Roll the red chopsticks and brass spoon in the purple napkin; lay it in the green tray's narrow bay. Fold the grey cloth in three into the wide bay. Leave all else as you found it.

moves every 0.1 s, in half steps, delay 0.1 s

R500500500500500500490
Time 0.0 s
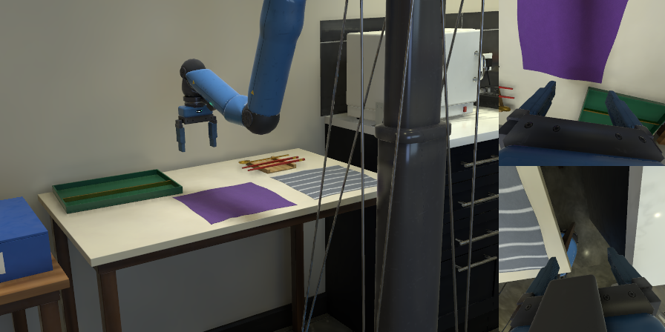C515 R625618737500600500586500551094e619575659 L460605690500600500414500450094e509571631

R496498507500496500500
R487496519500488498481
R475492541499474496500
R463488563497462495475
R453486581497452495500
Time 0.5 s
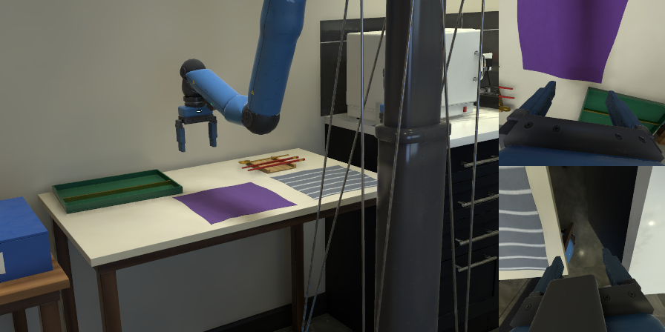C515 R621617744502600500578498562068e619575664 L460605690500600500414500450094e509571631

R446484591498446493491
R443482595498444493500
R443482595498442493490
R443480593498442493500
R443480593500442494488
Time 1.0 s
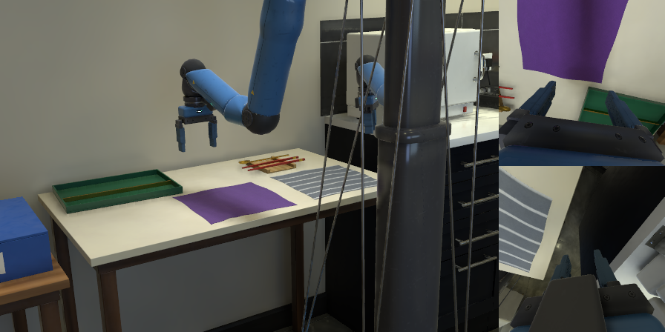C515 R606613769509600499535497593046e615571690 L460605690500600500414500450094e509571631

R443482595500442494500
R444482597498442493500
R446482591498446493500
R452484583500452494500
R461488562501462496500
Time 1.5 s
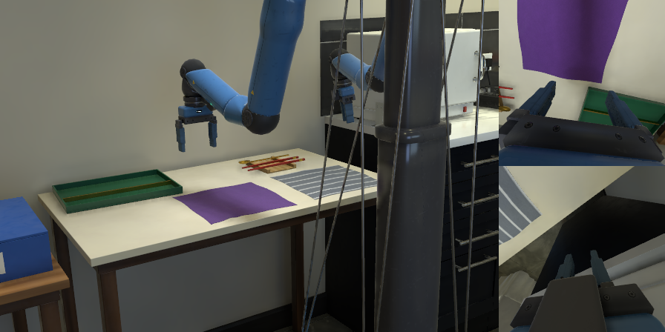C515 R589608797516599504478500597034e603555719 L460605690500600500414500450094e509571631

R475490541500474498500
R488494522500484498500
hold
R500500502
hold
